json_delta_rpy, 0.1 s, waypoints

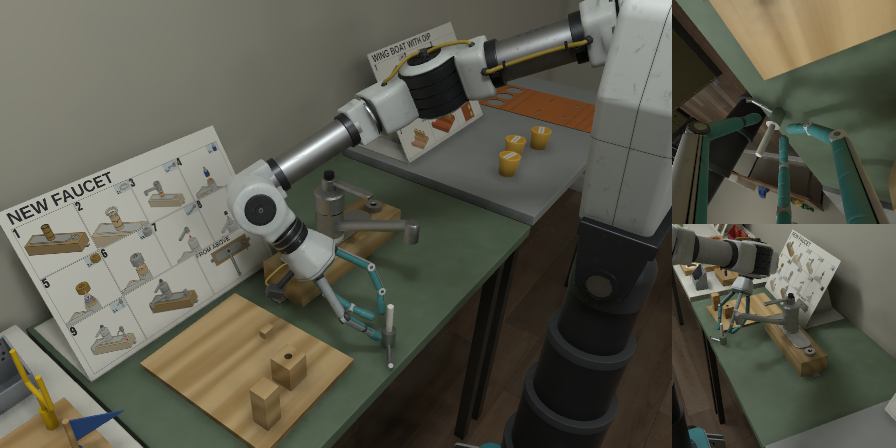R 314 117 54, -50 -41 -77, 63 -78 0, 33, tips 0 -47 200, 10 6 200, -9 5 200. Base. Camera -90 700 718, 53 -63 -56, -76 -64 0

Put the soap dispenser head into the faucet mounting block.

{"arm": {"position": {"x": -8.7, "y": -6.7, "z": -13.9}, "rotation": {"roll": 0.1, "pitch": -0.1, "yaw": 0.0}, "thumb": {"thumb_x": 0.0, "thumb_y": 0.3, "thumb_z": 0.0}, "index": {"index_x": 0.1, "index_y": 0.1, "index_z": 0.0}, "middle": {"middle_x": -0.1, "middle_y": 0.1, "middle_z": 0.0}}, "base": {"forward": 0.0, "left": -0.1, "turn_left": 0.0}}
